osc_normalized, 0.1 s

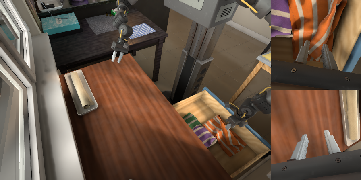R 475 -202 941, 51 15 -85, 86 -3 51, 39. L 78 519 761, 0 0 -100, -99 16 0, 29. Camera 783 602 1606, -32 -57 -76, -86 51 -1

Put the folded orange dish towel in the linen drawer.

[0.000, 0.000, 0.000, 0.000, 0.000, 0.000, 0.28, 0.027, 0.050, -0.045, -0.001, -0.002, -0.080, 0.47]
